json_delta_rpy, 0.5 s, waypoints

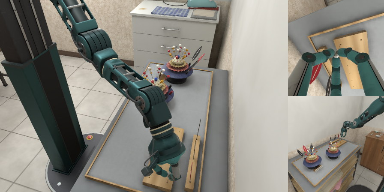R 600 -323 98, 14 -2 -99, -67 74 -11, 9, tips 0 -13 154, 12 7 154, -11 6 154. Base. Camera 638 -674 675, -24 74 -63, 95 30 -1

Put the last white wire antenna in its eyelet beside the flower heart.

{"arm": {"position": {"x": 0.8, "y": 2.6, "z": 22.5}, "rotation": {"roll": 0.0, "pitch": 0.1, "yaw": 0.0}, "grip": 0.00, "thumb": {"thumb_x": 0.0, "thumb_y": 9.9, "thumb_z": -7.2}, "index": {"index_x": -14.1, "index_y": -8.0, "index_z": -10.3}, "middle": {"middle_x": 14.4, "middle_y": -8.2, "middle_z": -10.3}}, "base": {"forward": -0.1, "left": 0.0, "turn_left": 0.0}}
